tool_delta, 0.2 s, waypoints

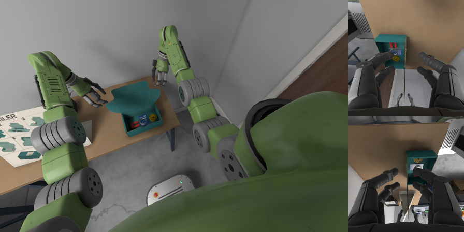R -98 527 568, -30 94 -16, 40 -3 -92, 30, tips 19 -23 147, 18 23 147, -18 23 147, -18 -23 146. L -397 528 438, 33 94 11, -40 3 92, 53, tips 19 35 146, 18 -34 146, -18 -35 147, -18 35 146. Base. Camera 770, 0 85 53, 100 0 0

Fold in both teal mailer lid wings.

R500501507500500500494t500505500i500495500m500495500r500504500 L498499508500500500494t500495500i500505500m500505500r500496500 B500500500
